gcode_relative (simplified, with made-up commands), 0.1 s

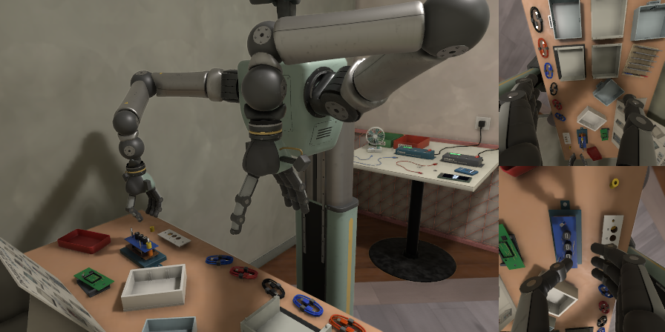R 438 -292 144, -6 -2 -100, -98 -21 6, 28, tips 0 -24 145, 23 22 146, 0 22 146, -23 22 146. L 414 323 349, 1 1 -100, 100 0 1, 126, tips 0 76 145, 23 -74 147, 0 -74 147, -23 -74 147. Base. Camera 812 806 645, -57 -77 -30, -79 61 -5

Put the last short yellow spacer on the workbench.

T1 G91 G1 X7.7 Y18.7 Z-3.4 A0.2 B0.1 C-5.2 S28.1
